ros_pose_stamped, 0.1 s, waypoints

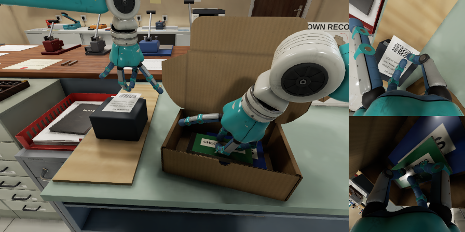R 457 9 798, 26 35 -90, -96 0 -28, 8, tips 0 -12 123, 27 0 116, 0 10 122, -96 0 108. L 556 283 857, 13 13 -98, 99 -2 13, 3, tips 0 8 123, 93 0 111, 0 -8 123, -95 0 110. Base. Head 17 33. Camera 161 26 1050, 80 24 -55, 29 -96 0
right_pose: {position: {x: 0.4570, y: 0.0086, z: 0.7975}, orientation: {x: -0.706, y: 0.672, z: 0.027, w: 0.221}}
right_gripper: {position: 0.0084}
right_thumb: {thumb_x: 0.0000, thumb_y: -0.0115, thumb_z: 0.1232}
right_index: {index_x: 0.0269, index_y: 0.0000, index_z: 0.1159}
right_middle: {middle_x: 0.0000, middle_y: 0.0103, middle_z: 0.1220}
right_ring: {ring_x: -0.0960, ring_y: 0.0000, ring_z: 0.1080}
left_pose: {position: {x: 0.5563, y: 0.2826, z: 0.8570}, orientation: {x: -0.708, y: -0.700, z: -0.093, w: 0.000}}
left_gripper: {position: 0.0031}
left_thumb: {thumb_x: 0.0000, thumb_y: 0.0083, thumb_z: 0.1230}
left_index: {index_x: 0.0930, index_y: 0.0000, index_z: 0.1114}
left_middle: {middle_x: 0.0000, middle_y: -0.0082, middle_z: 0.1230}
left_ring: {ring_x: -0.0950, ring_y: 0.0000, ring_z: 0.1097}
base: {forward: 0.0000, left: 0.0000, turn_left: 0.000}
head: {pan: 0.297, tilt: 0.581}

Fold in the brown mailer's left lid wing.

right_pose: {position: {x: 0.4554, y: 0.0091, z: 0.7881}, orientation: {x: -0.708, y: 0.673, z: 0.030, w: 0.214}}
right_gripper: {position: 0.0094}
right_thumb: {thumb_x: 0.0000, thumb_y: -0.0121, thumb_z: 0.1231}
right_index: {index_x: 0.0316, index_y: 0.0000, index_z: 0.1184}
right_middle: {middle_x: 0.0000, middle_y: 0.0109, middle_z: 0.1234}
right_ring: {ring_x: -0.0968, ring_y: 0.0000, ring_z: 0.1076}
left_pose: {position: {x: 0.5494, y: 0.2532, z: 0.8525}, orientation: {x: -0.708, y: -0.699, z: -0.101, w: 0.006}}
left_gripper: {position: 0.0027}
left_thumb: {thumb_x: 0.0000, thumb_y: 0.0078, thumb_z: 0.1229}
left_index: {index_x: 0.0967, index_y: 0.0000, index_z: 0.1079}
left_middle: {middle_x: 0.0000, middle_y: -0.0085, middle_z: 0.1232}
left_ring: {ring_x: -0.0969, ring_y: 0.0000, ring_z: 0.1086}
base: {forward: 0.0003, left: 0.0000, turn_left: 0.000}
head: {pan: 0.291, tilt: 0.583}
